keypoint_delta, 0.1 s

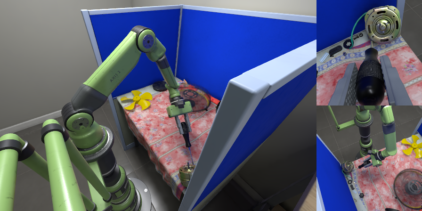R 129 498 386, 26 64 -72, -94 -1 -34, 31. Camera 646, 0 65 76, 100 0 0

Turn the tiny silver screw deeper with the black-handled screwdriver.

R501501501463493479522507514
